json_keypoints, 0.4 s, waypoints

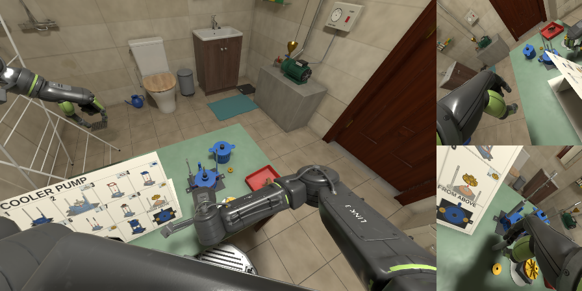R 270 118 84, 4 2 -100, 90 43 5, 13, tips 15 30 124, 24 59 126, 6 57 125, -10 40 66, -21 39 60. L 384 481 337, 0 0 -100, -72 70 -1, 17, tips 15 -24 124, 15 -70 125, 7 -43 74, -10 -41 67, -21 -39 60. Base. Head 11 50. Camera 97 19 662, 63 12 -77, 19 -98 0
{"right": {"points": [264.7, 114.9, 203.9, 254.9, 110.4, 83.2, 285.0, 124.9, 84.8], "thumb": [15.4, 29.6, 124.2], "index": [23.9, 58.7, 125.6], "middle": [5.8, 57.4, 125.3], "ring": [-9.8, 40.2, 65.9], "little": [-21.4, 38.8, 59.8]}, "left": {"points": [383.9, 481.7, 457.3, 370.9, 494.2, 337.2, 397.7, 468.2, 337.4], "thumb": [14.8, -24.2, 124.3], "index": [15.2, -69.8, 125.1], "middle": [6.7, -43.2, 74.2], "ring": [-9.7, -40.8, 66.5], "little": [-21.0, -39.1, 59.8]}, "base": [0.0, 0.0, 0.000], "head": [0.196, 0.873]}

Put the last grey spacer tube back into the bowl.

{"right": {"points": [264.7, 114.8, 204.2, 260.9, 113.3, 83.9, 278.9, 122.0, 84.9], "thumb": [14.7, 32.8, 123.5], "index": [23.2, 54.2, 125.1], "middle": [5.9, 55.4, 124.5], "ring": [-9.9, 40.3, 65.6], "little": [-21.2, 39.3, 59.3]}, "left": {"points": [383.7, 482.0, 457.1, 370.8, 494.4, 337.0, 397.6, 468.5, 337.2], "thumb": [14.6, -23.7, 124.2], "index": [14.8, -70.0, 124.8], "middle": [6.6, -43.3, 74.4], "little": [-21.6, -39.2, 59.4]}, "base": [-0.1, -0.2, 0.000], "head": [0.194, 0.873]}
